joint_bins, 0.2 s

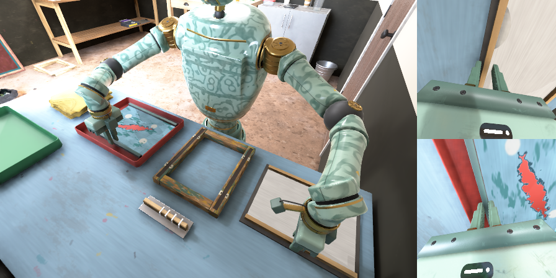R joints 78 31 -60 88 115 -132 7, 572 -190 826, -1 -2 -100, -100 0 1, 11. L joints 82 58 -64 65 113 -112 -49, 578 498 826, 1 0 -100, -100 -1 -1, 25. Torso joints 213. Base. Camera 861 386 1349, -64 -35 -68, -51 86 3

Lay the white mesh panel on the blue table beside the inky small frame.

126 128 129 127 126 129 126 0 128 127 128 126 128 128 127 0 128 128 128 128
